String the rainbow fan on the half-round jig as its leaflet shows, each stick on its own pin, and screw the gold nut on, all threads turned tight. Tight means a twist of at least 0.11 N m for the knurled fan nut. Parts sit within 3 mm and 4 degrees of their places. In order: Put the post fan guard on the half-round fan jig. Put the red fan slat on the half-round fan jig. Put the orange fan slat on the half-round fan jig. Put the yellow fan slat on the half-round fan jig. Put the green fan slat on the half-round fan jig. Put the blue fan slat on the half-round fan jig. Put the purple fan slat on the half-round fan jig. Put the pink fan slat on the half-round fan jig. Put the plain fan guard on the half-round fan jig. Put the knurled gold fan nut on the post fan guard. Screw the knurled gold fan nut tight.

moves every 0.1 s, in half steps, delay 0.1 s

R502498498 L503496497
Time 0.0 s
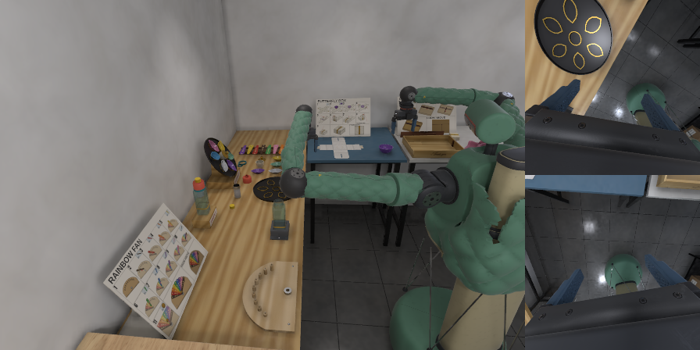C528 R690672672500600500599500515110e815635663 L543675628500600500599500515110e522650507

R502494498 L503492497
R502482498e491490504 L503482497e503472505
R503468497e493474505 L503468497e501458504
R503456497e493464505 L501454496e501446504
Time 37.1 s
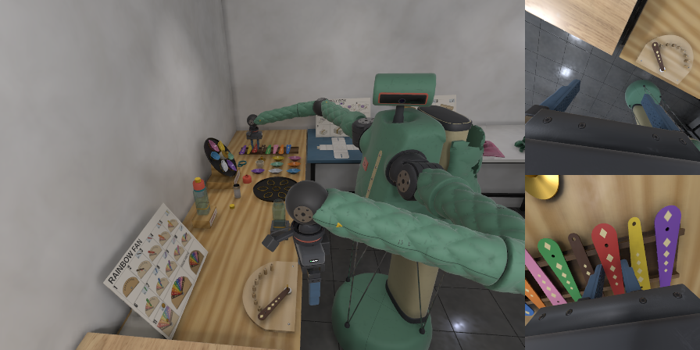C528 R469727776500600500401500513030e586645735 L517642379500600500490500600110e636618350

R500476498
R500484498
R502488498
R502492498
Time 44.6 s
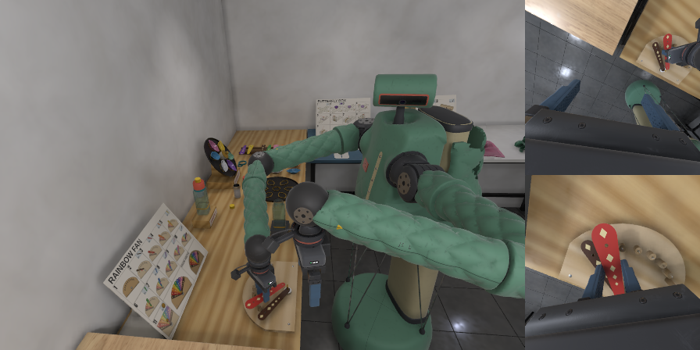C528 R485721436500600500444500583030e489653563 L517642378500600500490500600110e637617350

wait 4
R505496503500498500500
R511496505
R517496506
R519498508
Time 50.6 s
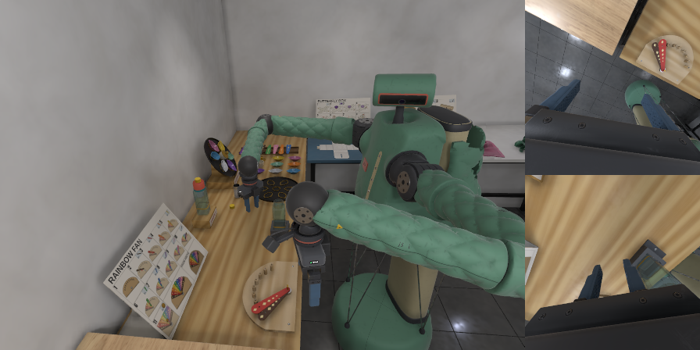C528 R474699543499600500580500560038e498643668 L517642378500600500490500600110e637618350

R495502642500574498500e574502609
R496504645500578500500
R498500643502578500500
R501498642502578500500
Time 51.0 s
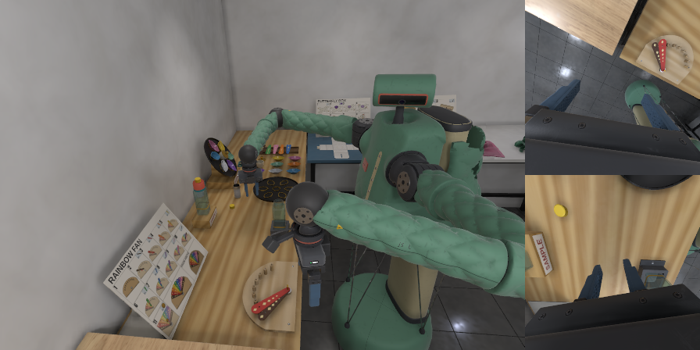C528 R473700575500600500600500507038e516643694 L517642378500600500490500600110e637618350

R503500642500580500500e595502587
R505500641500578500500e597498579
R509498643500580500500e602498574
R511498642500578500500e602498566
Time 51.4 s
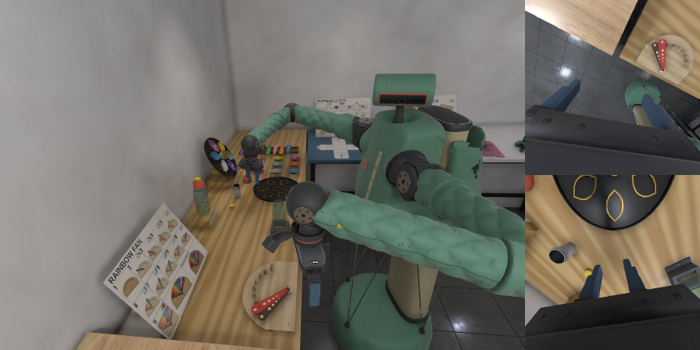C528 R473700606500600500586500449038e539643714 L517642378500600500490500600110e637618350

R514494645500580500500
R518492639500578500500
R521492642502578500500
R522492638502576498500
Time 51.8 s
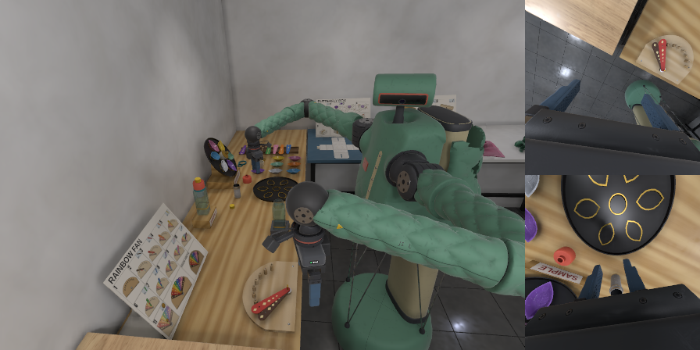C528 R477700637500600499541499409038e564643728 L517642378500600500490500600110e637618350

R527490642500576498500
R531490636500574500500
R534490639502574500500
R535490637502570500500
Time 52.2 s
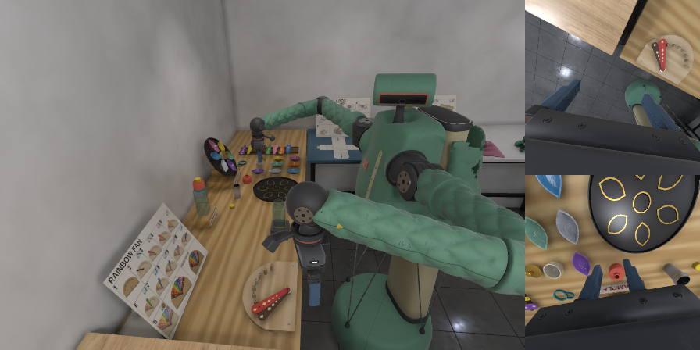C528 R483698667500600500485500401038e589642736 L517642379500600500490500600110e636618350

R537494635500568500500
R539498634500566500500e582502508 Le495482503
R542502632500564500500
R543506635502564500500
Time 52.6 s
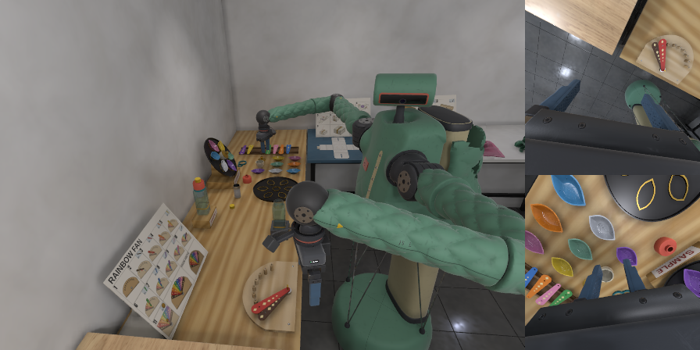C528 R491697697500600500437500422038e610641739 L517642379500600500490500600110e636617350

R546514633502560500500
R544518631500558500500e555500500
R546524631500556500500e549504499
R545528627502550500500e542502497
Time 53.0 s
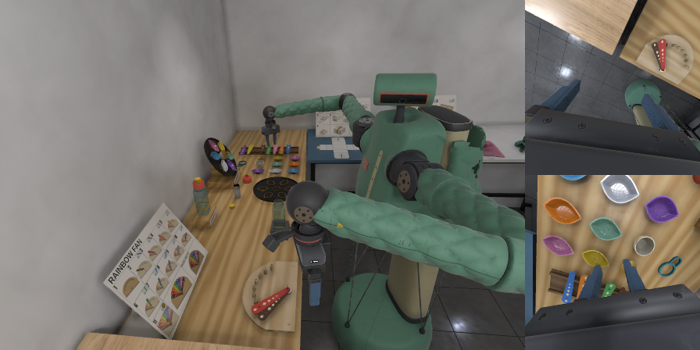C528 R501701726500600499409500459038e627641739 L517642379500600500490500600110e636617350

R544532621502546500500e529500498
R544534614500542500500e523500497
R537532599500534500500e515500499
R531528581502526500500e508500500
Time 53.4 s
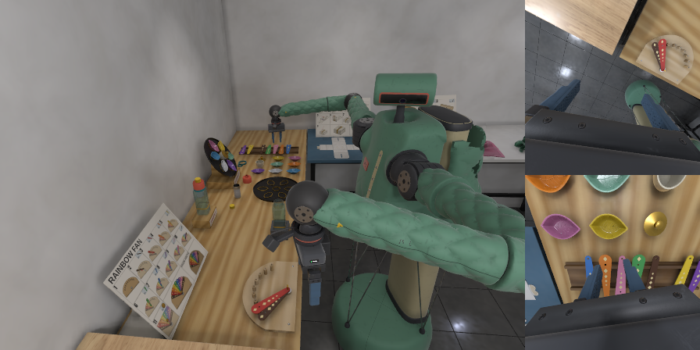C528 R511708753500600499400500494038e635641738 L517642379500600500490500600110e636617350

R525526561502518500500e502500500
R520524548502514500500
R515522532502510500500
R508522518502508500500
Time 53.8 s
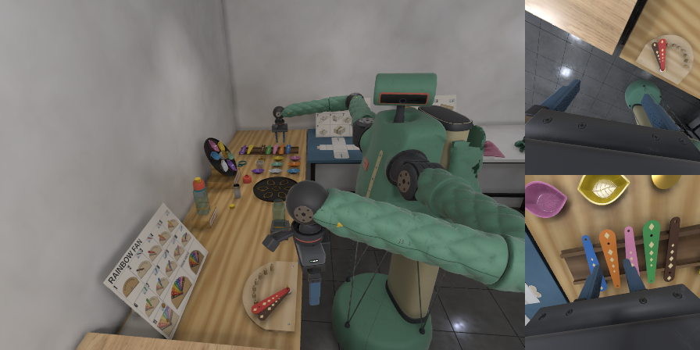C528 R516715768500600499401500510038e638641738 L517642379500600500490500600110e636617350

R505520507
R502518500
R502512498
R502506498
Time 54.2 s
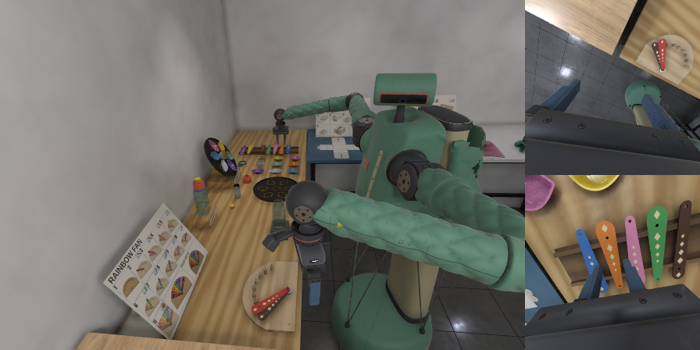C528 R517720770500600500401500514038e637641738 L517642379500600500490500600110e636617350

R502504498
R500502498
hold
hold
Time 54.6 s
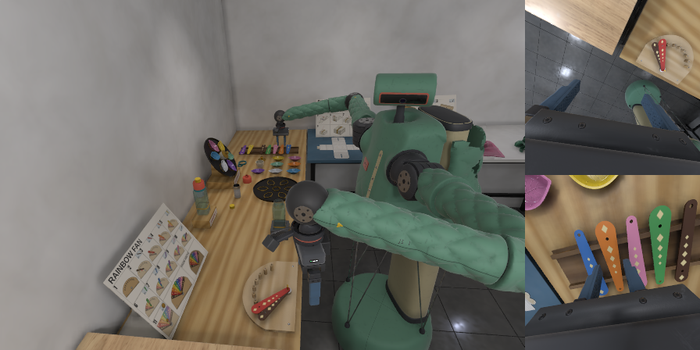C528 R517722770500600500401500514038e637641738 L517642379500600500490500600110e636617350

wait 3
R501496496
R501496494
hold
hold
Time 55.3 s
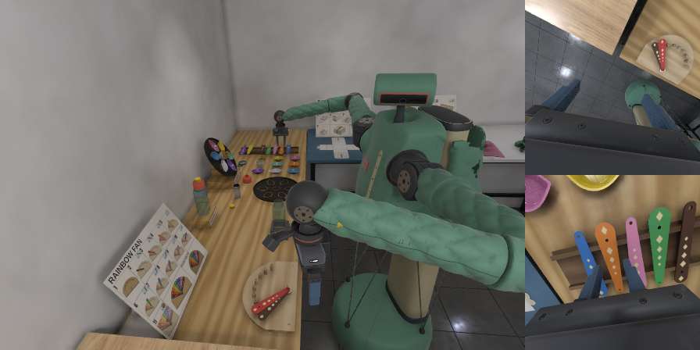C528 R517722770500600500401500514038e636641738 L517642379500600500490500600110e636617350

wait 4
R502502500
R502510500
R500516498
R500518498
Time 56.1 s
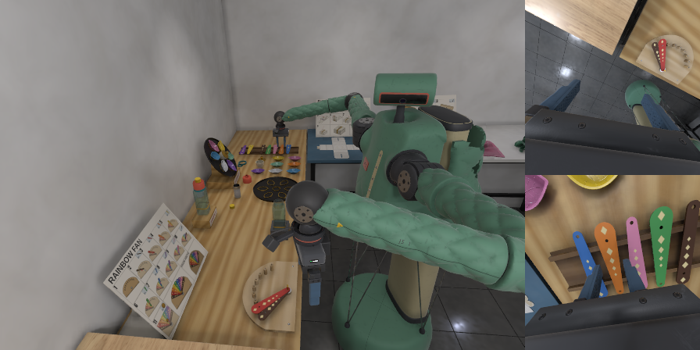C528 R517724770500600500401500514038e636641738 L517642379500600500490500600110e636617350

R502520498e491508504
R504520499
R502514498500500500500
R502510498
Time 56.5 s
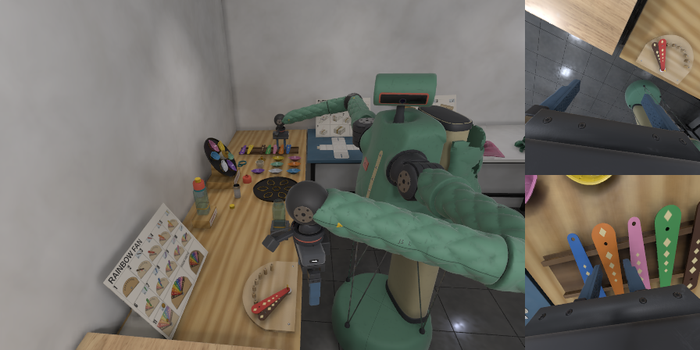C528 R517729770500600500401500514038e635642738 L517642379500600500490500600110e636617350

R500506498
R500502498
hold
R502496498
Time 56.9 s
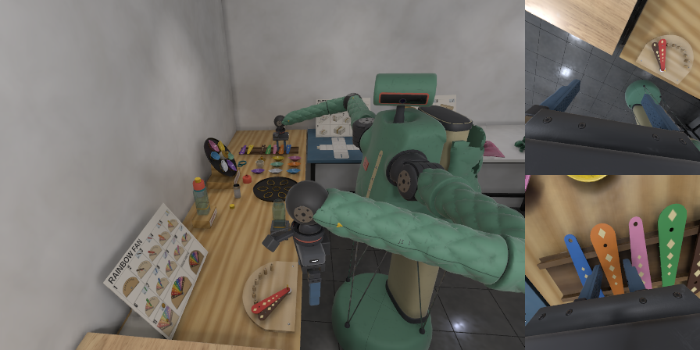C528 R517731770500600500401500514038e634642738 L517642379500600500490500600110e636617350

R502496498500500500496
hold
hold
R502496498500500500496
hold
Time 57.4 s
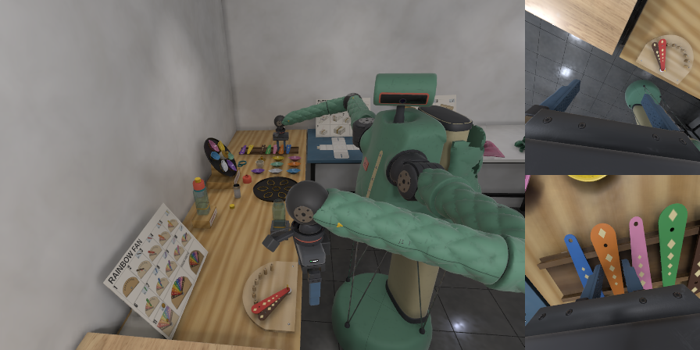C528 R517731770500600500401500514034e634642738 L517642379500600500490500600110e636617350

R500496498500500500496
hold
hold
R502494498
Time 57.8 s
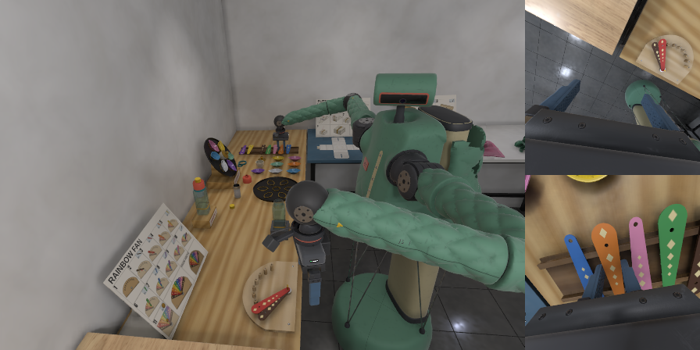C528 R517731770500600500401500514030e634641738 L517642379500600500490500600110e636617350

R502490498
R502486498
R502478498
R502470498
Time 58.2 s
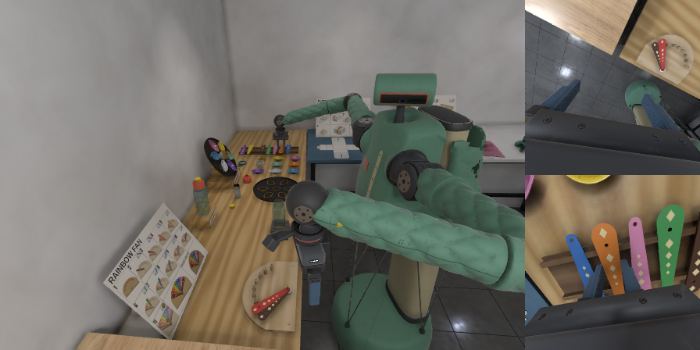C528 R517730770500600500401500514030e634641738 L517642379500600500490500600110e636617350

R502468500
R502468500
R502476498
R502482498
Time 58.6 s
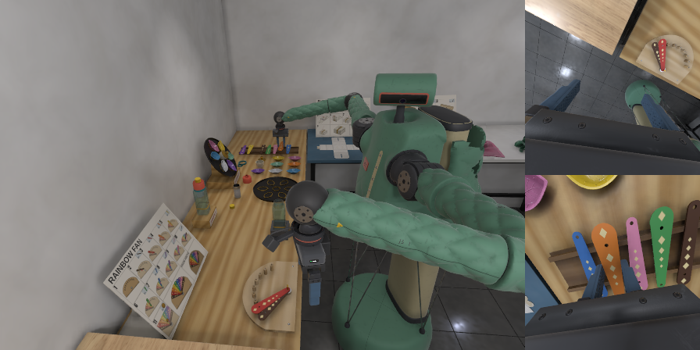C528 R517724770500600500401500514030e636641738 L517642379500600500490500600110e636617350

hold
hold
hold
hold
R502484492500498500500e502508502
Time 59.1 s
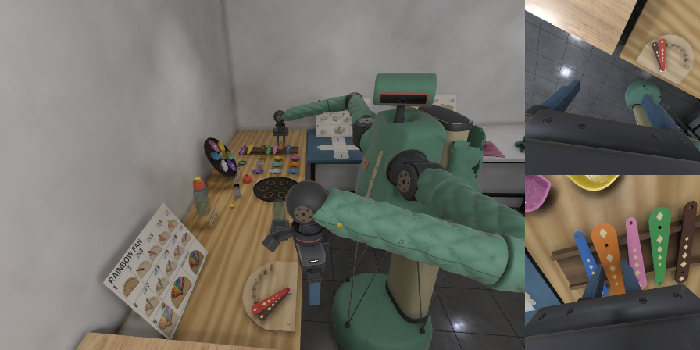C528 R517722770500600500401500514030e636641738 L517642379500600500490500600110e636617350

R502472482500494500500
R501464459500488500500
R498460434500482500500
R498456407500474500500e513500499
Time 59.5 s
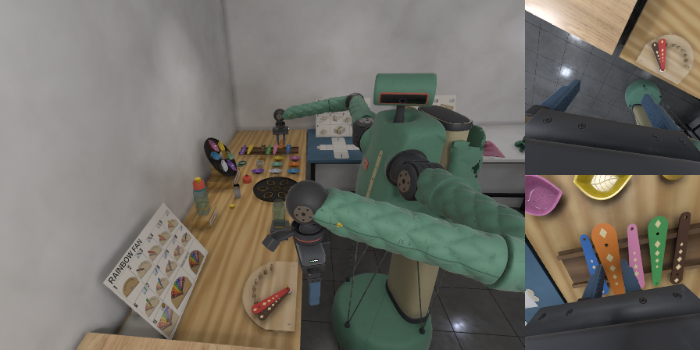C528 R517718766500600500400500509030e638641738 L517642379500600500490500600110e636617350

R496454388500468500500e511502498
R495456378500462500500e502500498
R491458375498458500500e491502502
R488464372498454500500
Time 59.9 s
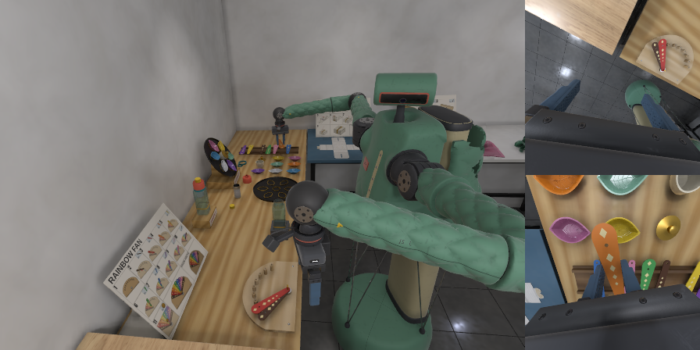C528 R515709743500600501401500486030e641641737 L517642379500600500490500600110e636617350

R485466374498452500500
R486470372498450500500e460500505
R482472369498446500500e449506507
R481476368500444500500e437504506
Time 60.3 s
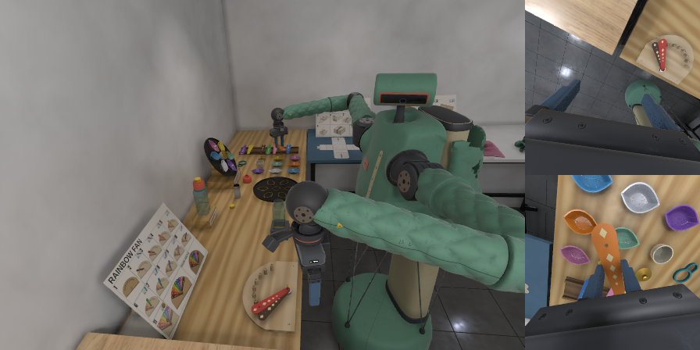C528 R512702716500600500412500452030e636641738 L517642379500600500490500600110e636617350

R478480370500442500500e427502506
R477484374498440500500e417502504
R475486373498440500500e408502500
R476486371498438500500
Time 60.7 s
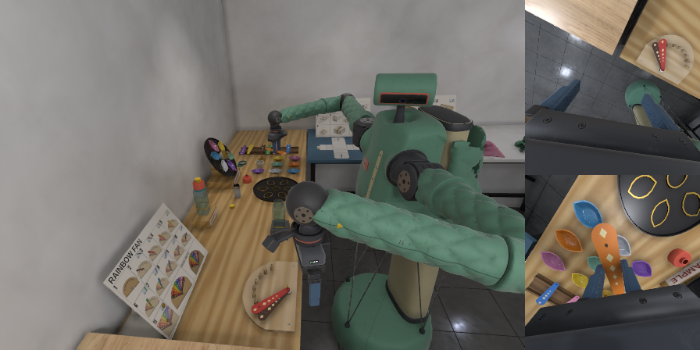C528 R507698688500600501441501419030e622641739 L517642379500600500490500600110e636617350

R477486374498436500500
R478486372498434502500
R477486374500434502500
R480484372500432500500
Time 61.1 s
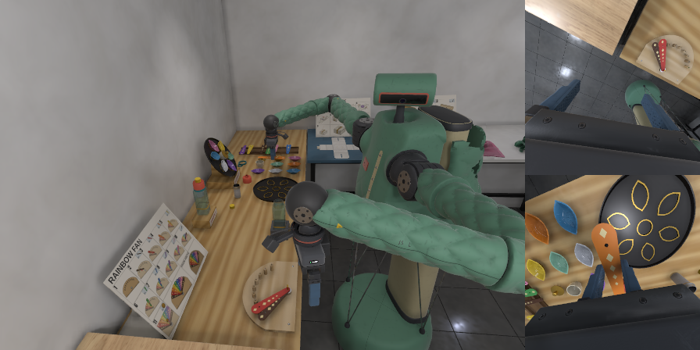C528 R501696660500600500486500401030e600641738 L517642379500600500490500600110e636617350

R482482373498432500500
R484480371498430500500e368494458 Le500488502
R489478375500432500500
R492474371500430500500
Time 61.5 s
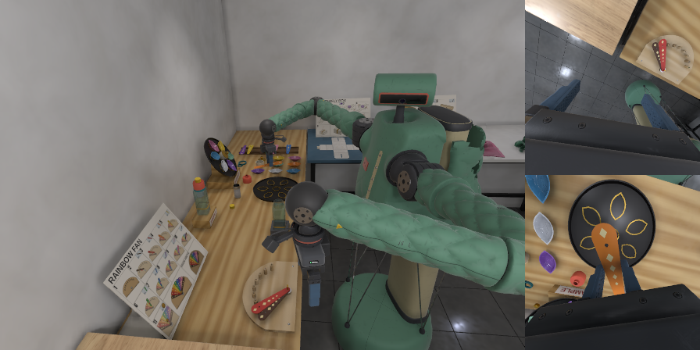C528 R496692632500600500537500407030e573641732 L517642378500600500490500600110e636617350

R494476372498428500500
R496476372498430500500e373490426
R498476372498430500500e375486416
R500476375498430502500e383488410
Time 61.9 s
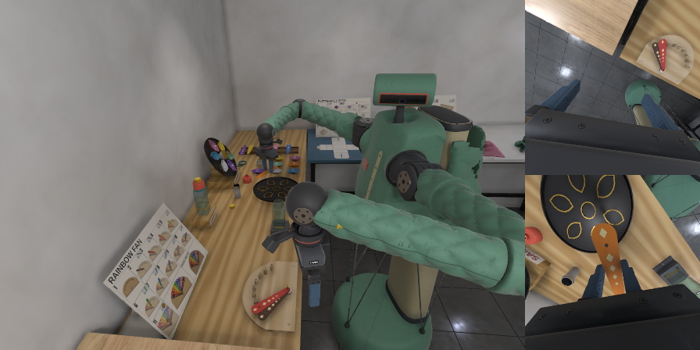C528 R494687603500600500580500440030e545639718 L517642378500600500490500600110e637618350

R502482375498430502500e387494401
R502482373500430500500e388494395
R499486377500432500500e396494386
R498490372498432500500e404496382
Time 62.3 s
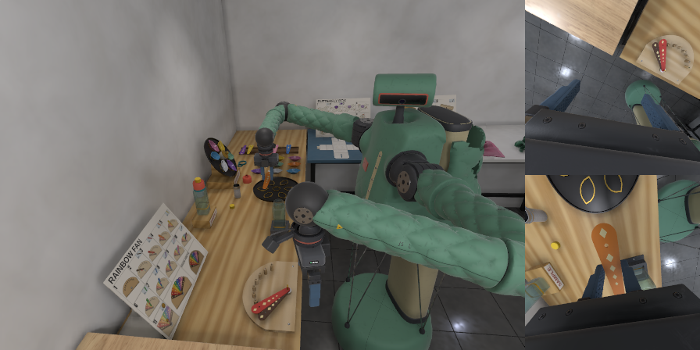C528 R493683575500600501599500489030e520637698 L517642378500600500490500600110e637618350

R500494371498432500500e411502377
R500498371498432502500e420504373
R498500374498436502500
R498506374500436500500
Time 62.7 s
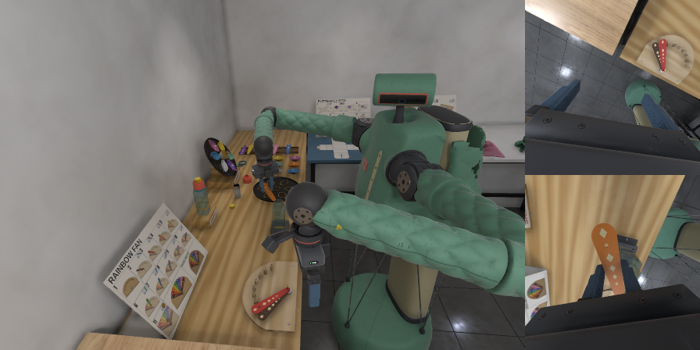C528 R492682546500600500592500540030e500635672 L517642378500600500490500600110e637618350

R495506376500438500500
R496512372498438502500e453514364
R496516374498440502500e462510368
R495522376498444502500
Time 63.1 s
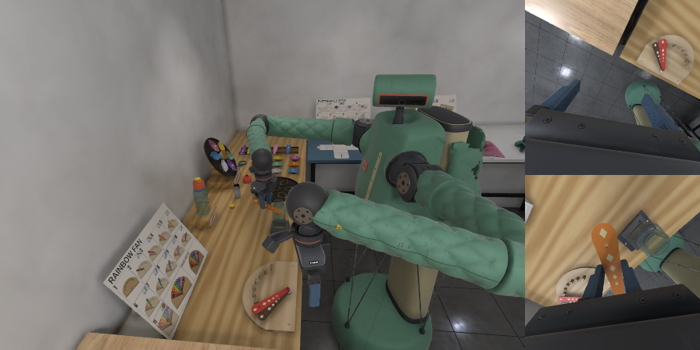C528 R490685518500600501563499578030e488637644 L517642378500600500490500600110e637617350

R493526375498444500500
R492530381498448500500
R492534383498450502500
R490540381500452502500
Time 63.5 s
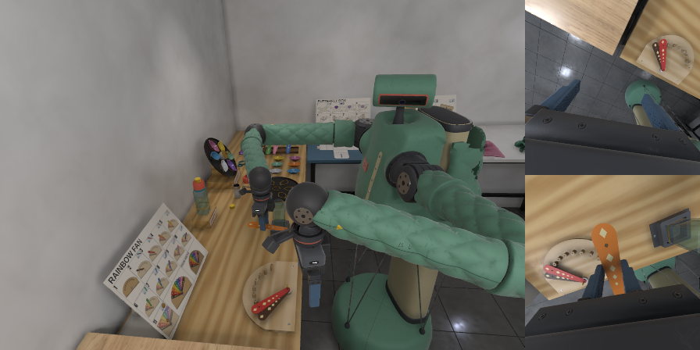C528 R488691490501600500525499597030e482640616 L517642378500600500490500600110e637617350

R490544383500454502500
R489548387498458502500
R489550393498462502500
R490548408498468502500
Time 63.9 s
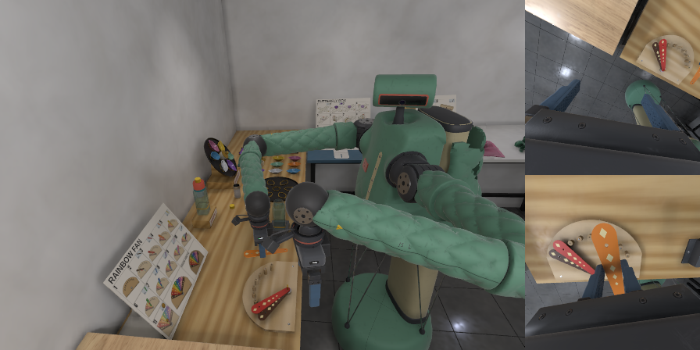C528 R486701464501600501490499600030e483645590 L517642378500600500490500600110e637617350

R490544426498474502500
R492538445500482502500
R494534456500486502500
R496530472498490502500
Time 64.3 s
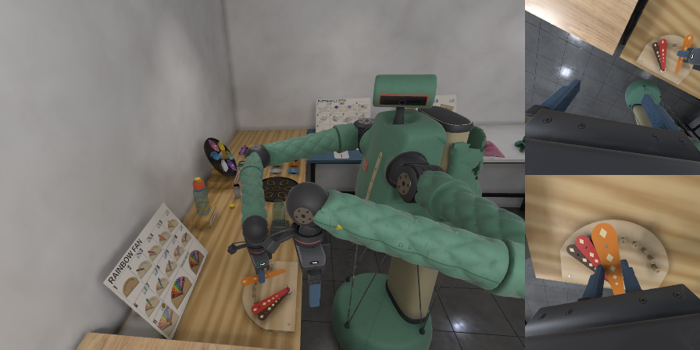C528 R484711446500600501470499595030e486650573 L517642378500600500490500600110e637617350

R497528487498494500500
R499524496
R500518500
R502512502
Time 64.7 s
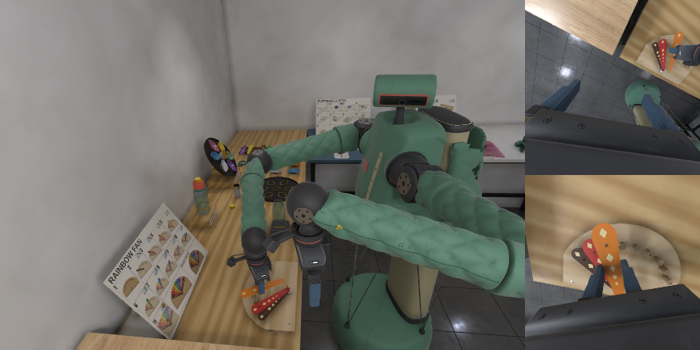C528 R483718441500600500465500594030e487654568 L517642378500600500490500600110e637617350

R503506503
R503504503
R502502502
hold
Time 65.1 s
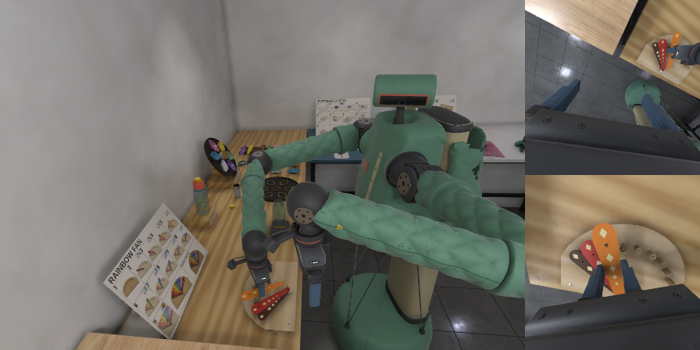C528 R483720441500600500465500594030e487655568 L517642378500600500490500600110e637617350

hold
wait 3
R503498505
hold
hold
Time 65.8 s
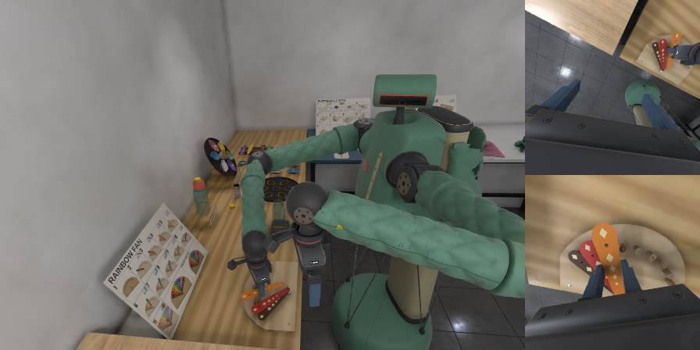C528 R483721442500600500465500594030e487655568 L517642378500600500490500600110e637617350

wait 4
R507496504
R514496503
R518496502
R520498502
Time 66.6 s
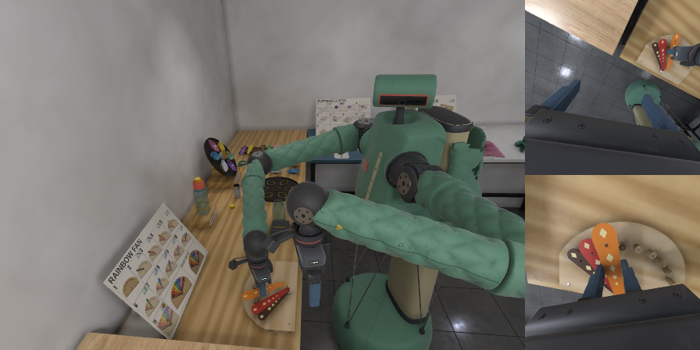C528 R484721442500600500465500594030e487655569 L517642378500600500490500600110e637617350

R518500502
R514502503
R508504502
hold
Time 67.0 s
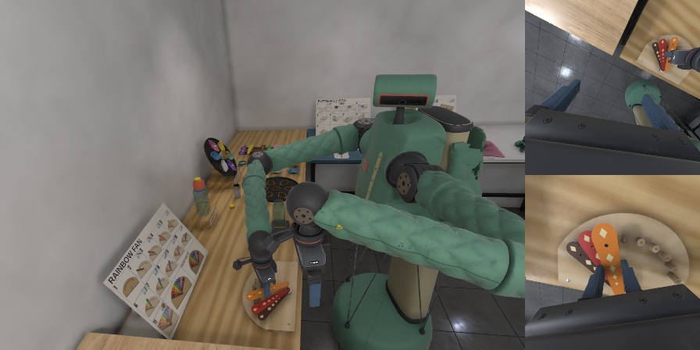C528 R487721442500600500465500594030e487656569 L517642378500600500490500600110e637617350

R502502502
R502502502
R502502502
R502502502
